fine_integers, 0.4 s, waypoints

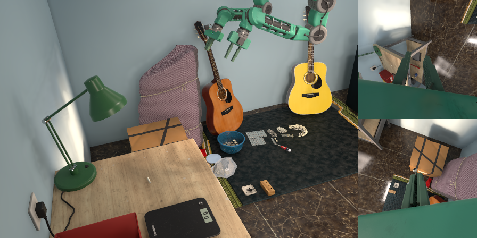R 323 -191 1035, 57 0 -82, 32 -92 22, 3. L 384 160 1095, 57 0 -82, -76 36 -54, 30. Base. Camera 1265 1512 1721, -33 -79 -52, -90 43 -9
32305,-19079,103476,28306,5750,8844,349,38374,15975,109472,-14734,21419,-4684,3000,0,0,0

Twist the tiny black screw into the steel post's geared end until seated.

32299,-19065,103479,28305,5747,8843,43,38343,15973,109463,-14731,21418,-4683,3000,-4682,-7101,16
